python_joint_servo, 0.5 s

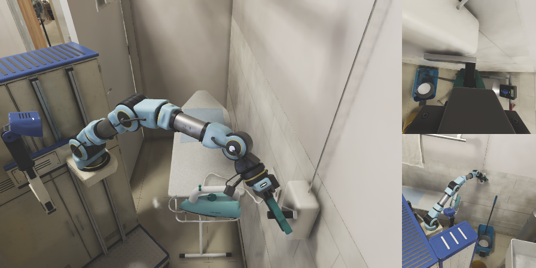R joints 76 46 0 49 -25 39 -29, 303 -973 1255, -9 -76 -65, -52 -52 68, 20. Torso joints 740. Camera -132 -1097 1846, 58 56 -59, 69 -72 -1
arm.servo_j([1.325, 0.807, -0.002, 0.863, -0.435, 0.684, -0.512])
arm.gripper.move(0.020)
torso.move(0.740)

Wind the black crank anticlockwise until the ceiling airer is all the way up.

arm.servo_j([1.090, 0.629, -0.130, 1.176, -0.540, 0.629, -0.253])
arm.gripper.move(0.000)
